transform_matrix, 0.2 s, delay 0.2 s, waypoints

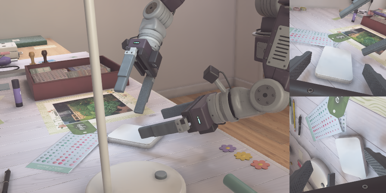R 646 -59 89, 55 44 -71, -55 -45 -70, 110. L 618 31 52, 59 -73 -34, -78 -63 0, 110. Camera 929 702 358, -37 -88 -31, -91 41 -5
right matrix: 0.628 -0.554 0.546 0.646 -0.778 -0.446 0.443 -0.059 -0.001 -0.703 -0.711 0.089; gripper: 0.110
left matrix: 0.216 -0.778 0.591 0.618 -0.263 -0.629 -0.732 0.031 0.940 0.002 -0.340 0.052; gripper: 0.110

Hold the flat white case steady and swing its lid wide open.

right matrix: 0.628 -0.553 0.547 0.659 -0.778 -0.446 0.442 -0.054 -0.001 -0.704 -0.711 0.061
left matrix: 0.216 -0.777 0.592 0.627 -0.263 -0.630 -0.731 0.021 0.940 0.002 -0.340 0.022; gripper: 0.104
